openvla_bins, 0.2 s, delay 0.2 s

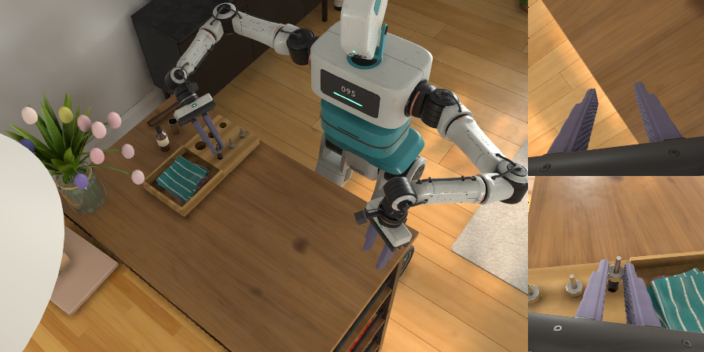R -151 -92 1741, 51 86 3, -82 50 -28, 20. L 291 209 1418, -7 65 75, -43 -70 57, 51. Base. Camera 2344, -9 -60 -80

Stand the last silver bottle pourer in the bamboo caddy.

129 134 136 128 128 128 0 128 128 128 128 128 128 102 128 128 128
